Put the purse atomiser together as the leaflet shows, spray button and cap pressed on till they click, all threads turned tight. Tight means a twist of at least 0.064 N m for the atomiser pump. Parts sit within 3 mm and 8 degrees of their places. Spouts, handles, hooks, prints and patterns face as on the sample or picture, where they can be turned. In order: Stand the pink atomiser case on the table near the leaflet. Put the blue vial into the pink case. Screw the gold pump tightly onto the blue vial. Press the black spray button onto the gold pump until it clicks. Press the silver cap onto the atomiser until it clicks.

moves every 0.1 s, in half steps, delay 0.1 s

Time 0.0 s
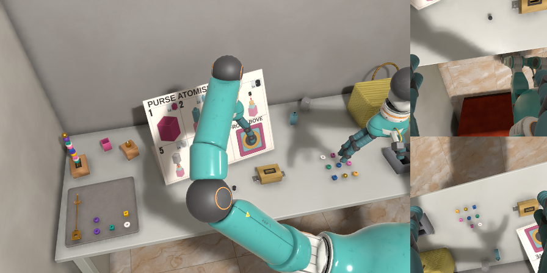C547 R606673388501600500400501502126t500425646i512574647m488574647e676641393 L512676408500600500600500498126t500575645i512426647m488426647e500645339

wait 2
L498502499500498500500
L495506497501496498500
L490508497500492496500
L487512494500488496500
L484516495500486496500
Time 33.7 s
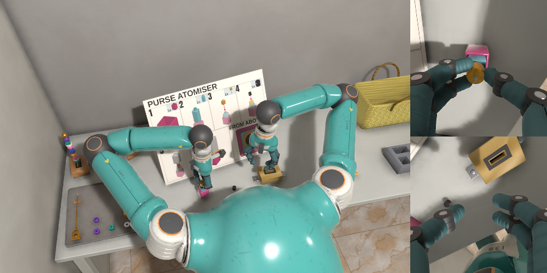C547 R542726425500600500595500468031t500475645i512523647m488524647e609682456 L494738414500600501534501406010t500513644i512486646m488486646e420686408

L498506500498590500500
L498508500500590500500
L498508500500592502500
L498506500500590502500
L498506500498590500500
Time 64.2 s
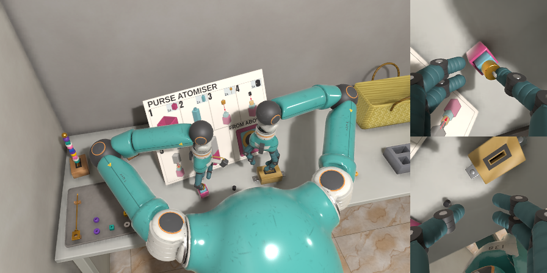C547 R543726425500600500595500468031t500475645i512523647m488524647e609683456 L494736415500600499469499405033t500528646i512477647m488477646e421694411

L499518504t500504503
L500516508
L500514510t500505502
L500514510
L502512511
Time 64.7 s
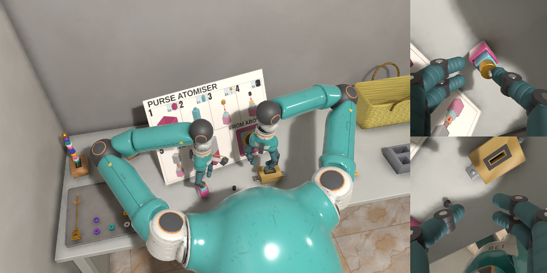C547 R543726425500600500595500468031t500475645i512523647m488524647e609683456 L495736417500600499469500405028t500523646i512477647m488477646e422694411

L502510509
L500508508
L499506506t500505501
L500502502
L500498500t500503500e497484495
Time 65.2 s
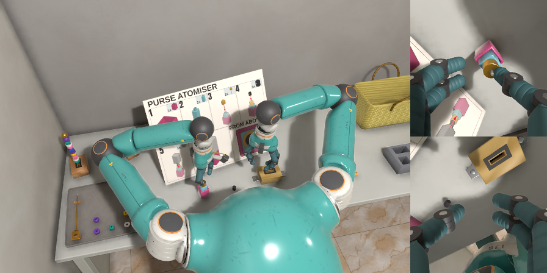C547 R543726425500600500595500468031t500475645i512523647m488524647e609683456 L495736419500600500469500405031t500526647i512477647m488477646e422694412

L500494500t500501500e494476492
L497494495e496480493
L497498487t500497499e496484493
L496498483t500496499e494490492
L496496483e494490492
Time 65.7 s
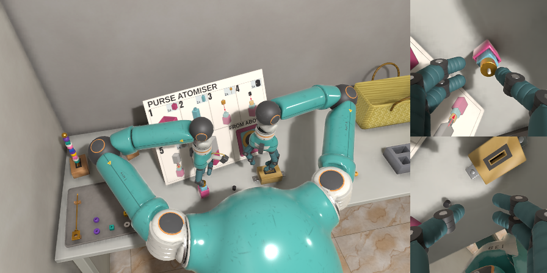C547 R543726425500600500595500468031t500475645i512523647m488524647e609683457 L495735418500600500469500405033t500527647i512477647m488477646e421690410

L497502487
L498502491
hold
hold
hold
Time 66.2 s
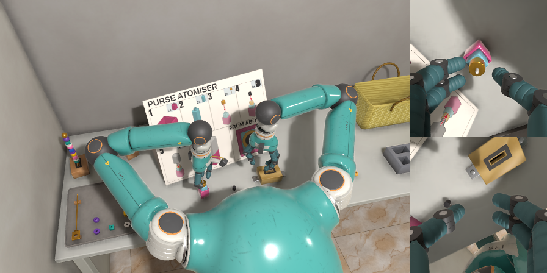C547 R543726425500600500595500468031t500475645i512523647m488524647e609683456 L494735414501600500469501405030t500524646i512477647m488477646e420689409

L499504498
L499510496t500497500i500503500m500503500
L499514498t500494498i500504499m500503499
L500516500t500497500i500502500m500502500
L500514500t500494498i500504499m500504499
L500510500t500501500i500500501m500500501
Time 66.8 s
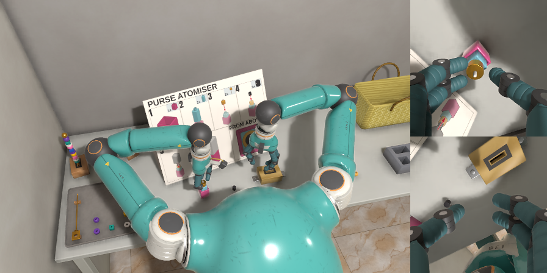C547 R542726425500600500595500468031t500475645i512523647m488524647e609683456 L494737414501600500469501405023t500520645i512480646m488480646e420690409

L500506500
Lt500503501i500499500
hold
Lt500497501i500505500m500505500
Lt500496500m500506500
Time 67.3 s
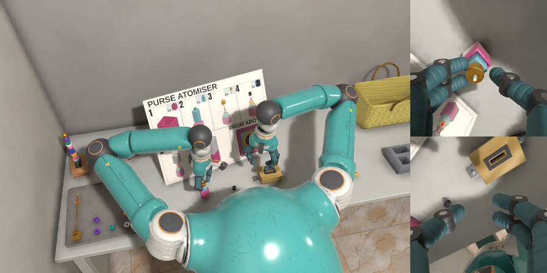C547 R542726425500600500595500468031t500475645i512523647m488524647e609683456 L494739414501600500469500405024t500521645i512481646m488480647e420691409

Lt500495500i500505500m500506500
Lt500495500i500506500m500506500
Lt500495500i500506500m500506500
Lt500497499i500503499m500504499
Lt500490495i500507496m500509496
Lt500483492i500512494m500514494
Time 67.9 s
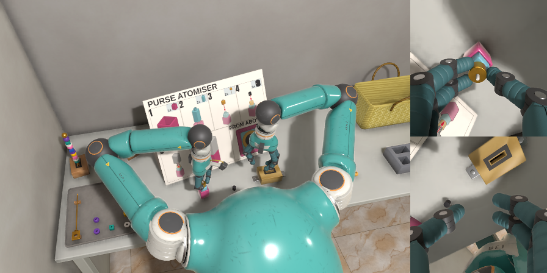C547 R542726425500600500595500468031t500475645i512523647m488524647e609683456 L494739414501600500469500405013t500516646i512487647m488486648e420691409

Lt500480491i500514494m500515493
Lt500481491i500514494
hold
hold
L500508500t500474486i500521491m500521490
L500522498t500471483i500523489m500524488
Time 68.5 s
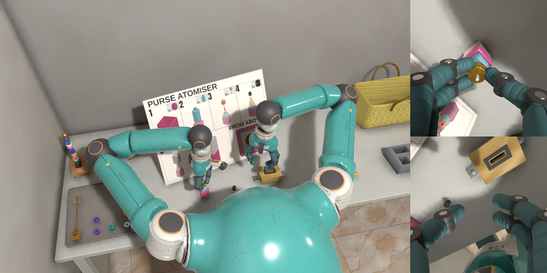C547 R542726425500600500595500468031t500475645i512523647m488524647e609683456 L494739414501600500469500405010t500515645i512487646m488488647e420691409

L499530498500508502500t500471483i500524488
L497528497498526501500
L497522497496538501500
L497518497496542501500
L499518498498538501500
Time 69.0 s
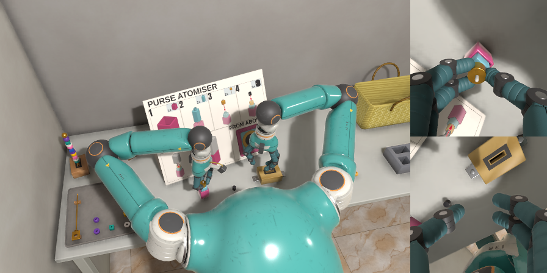C547 R543726425500600500595500468031t500475645i512523647m488524647e609683456 L494739414501600501454501411008t500514644i512488645m488489645e420693409

L500500502500492500500
hold
hold
R500500500
hold
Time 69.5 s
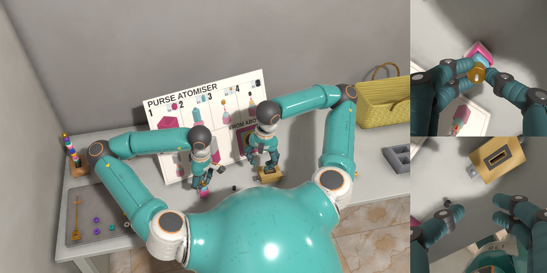C547 R542726425500600500595500468031t500475645i512523647m488524647e609683456 L493739414501600501451501413008t500514644i512487646m488489646e420693409

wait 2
L500500498t500477489i500519492m500518492
Lt500492497i500507498m500506498
Lt500501500i500499500m500499500
Lt500502500i500498500m500498500
Lt500503500i500497500m500497500
Lt500503500i500497500m500496500
Lt500508500i500492500m500490500
